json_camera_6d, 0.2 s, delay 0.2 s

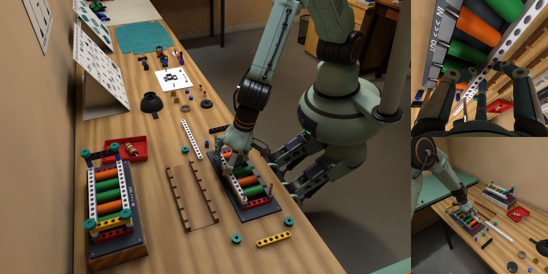R 73 90 894, -21 80 56, -92 3 -39, 29, tips 0 -4 144, 24 22 148, -23 22 148. Base. Camera 683, -3 -77 -64
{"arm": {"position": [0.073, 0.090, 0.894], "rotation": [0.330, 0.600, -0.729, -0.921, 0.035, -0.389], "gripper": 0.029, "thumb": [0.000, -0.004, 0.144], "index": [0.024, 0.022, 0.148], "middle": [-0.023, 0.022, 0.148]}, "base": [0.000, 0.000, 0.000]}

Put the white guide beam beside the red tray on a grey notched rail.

{"arm": {"position": [0.071, 0.091, 0.893], "rotation": [0.330, 0.599, -0.729, -0.921, 0.035, -0.388], "gripper": 0.038, "thumb": [0.000, -0.010, 0.144], "index": [0.029, 0.025, 0.148], "middle": [-0.028, 0.025, 0.148]}, "base": [0.000, 0.000, 0.000]}
